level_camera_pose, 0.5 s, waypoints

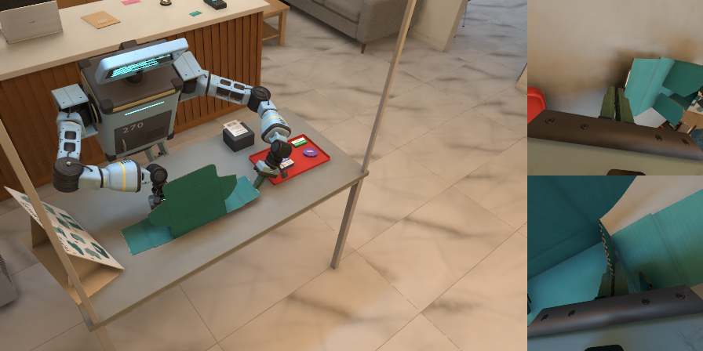R -323 1318 1084, 21 92 -35, -95 10 -30, 2. L 18 1325 1295, -49 82 -30, -71 -58 -40, 5. Base. Camera 2178, 3 70 72, 100 -4 0
R419829521521592465405510470002 L505831574451582470429442460005 B500500500

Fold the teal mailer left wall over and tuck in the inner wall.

R420832521516591462405504469000 L492813567451582471429443460008
